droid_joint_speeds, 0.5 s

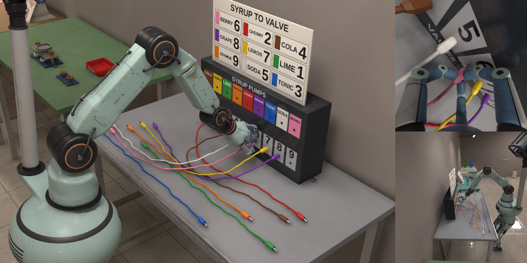R joints 6 38 107 -12 -16 69, 643 -58 70, 69 -2 -72, 33 -88 35, 13, tips 0 -16 132, 12 6 131, -13 8 132. Torso joints 305. Base. Camera -477 -1204 1101, 52 68 -52, 79 -61 0

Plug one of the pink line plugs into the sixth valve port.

[0.00, 0.01, -0.02, 0.00, 0.01, 0.00, 1.00, 0.000, 0.003, -0.001, -0.007, -0.003, -0.005, 0.006, -0.002, -0.004, 0.000, 0.000, 0.000, 0.000]
